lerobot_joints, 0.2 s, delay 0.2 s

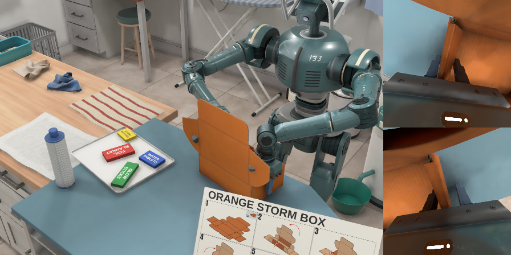R joints 80 27 -88 88 -103 91 -111, 497 -126 21, 2 -11 -99, -15 -98 11, 40. L joints 96 24 -109 82 -87 75 -131, 528 118 35, 6 5 -100, -15 -99 -6, 33. Torso joints 481. Base. Camera 1574 720 1086, -63 -55 -55, -64 77 -4
{"right_j1.pos": 79.6, "right_j2.pos": 27.4, "right_j3.pos": -88.4, "right_j4.pos": 87.6, "right_j5.pos": -103.1, "right_j6.pos": 91.4, "right_j7.pos": -111.2, "right_grip.pos": 37, "left_j1.pos": 95.6, "left_j2.pos": 23.7, "left_j3.pos": -109.2, "left_j4.pos": 81.7, "left_j5.pos": -86.8, "left_j6.pos": 74.7, "left_j7.pos": -131.3, "left_grip.pos": 30, "t1.pos": 480.6, "forward.pos": 0.0, "left.pos": 0.0, "turn_left.pos": 0.0}

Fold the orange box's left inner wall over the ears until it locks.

{"right_j1.pos": 78.4, "right_j2.pos": 27.2, "right_j3.pos": -89.6, "right_j4.pos": 86.9, "right_j5.pos": -104.5, "right_j6.pos": 90.2, "right_j7.pos": -111.2, "right_grip.pos": 37, "left_j1.pos": 94.3, "left_j2.pos": 25.9, "left_j3.pos": -107.9, "left_j4.pos": 81.1, "left_j5.pos": -85.4, "left_j6.pos": 72.8, "left_j7.pos": -134.2, "left_grip.pos": 0, "t1.pos": 479.4, "forward.pos": -0.1, "left.pos": 0.0, "turn_left.pos": 0.0}
